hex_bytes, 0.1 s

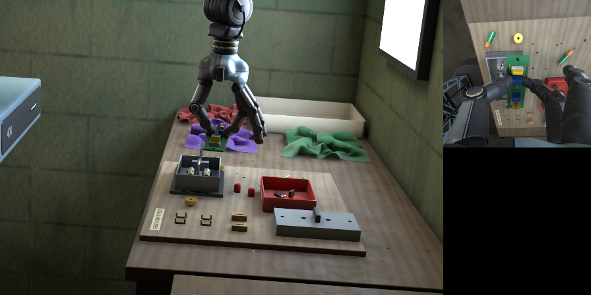R 23 391 1644, 0 100 1, 99 0 -11, 13, tips 0 -20 175, 30 98 175, 0 17 177, -30 94 176. Camera 1326, 2 26 97, 100 -7 0

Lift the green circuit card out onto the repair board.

8988CB8078047FE88FFFE8008008008007EC808800800800800800800
